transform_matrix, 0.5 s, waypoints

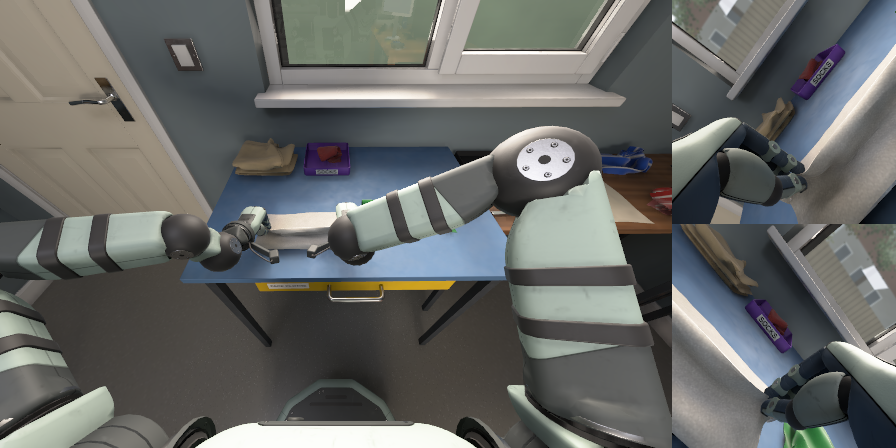R 529 -15 876, 41 2 -91, 91 4 41, 0, tips 12 30 105, 18 42 105, 4 42 105, -11 39 102. L 518 187 872, 41 -2 -91, -91 5 -41, 0, tips 12 -30 105, 19 -41 105, 3 -41 105, -11 -38 102. Base. Head 0 49. Camera 132 1 1328, 66 0 -75, 0 -100 0
right matrix: -0.047 0.911 0.410 0.529 0.999 0.044 0.017 -0.015 -0.003 0.411 -0.912 0.876; gripper: 0.000; thumb: 0.012 0.030 0.105; index: 0.018 0.042 0.105; middle: 0.004 0.042 0.105; ring: -0.011 0.039 0.102
left matrix: -0.050 -0.910 0.411 0.518 -0.999 0.046 -0.020 0.187 -0.001 -0.411 -0.912 0.872; gripper: 0.000; thumb: 0.012 -0.030 0.105; index: 0.019 -0.041 0.105; middle: 0.003 -0.041 0.105; ring: -0.011 -0.038 0.102
base: 0.000 0.000 0.000
head: 0.001 0.849

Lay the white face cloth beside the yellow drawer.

right matrix: -0.048 0.848 0.527 0.554 0.999 0.047 0.016 -0.015 -0.011 0.527 -0.850 0.863; thumb: 0.014 0.049 0.098; index: 0.016 0.032 0.101; middle: 0.004 0.037 0.103; ring: -0.011 0.038 0.102
left matrix: -0.048 -0.847 0.529 0.540 -0.999 0.039 -0.028 0.188 0.003 -0.530 -0.848 0.860; thumb: 0.015 -0.049 0.098; index: 0.017 -0.031 0.102; middle: 0.003 -0.038 0.103
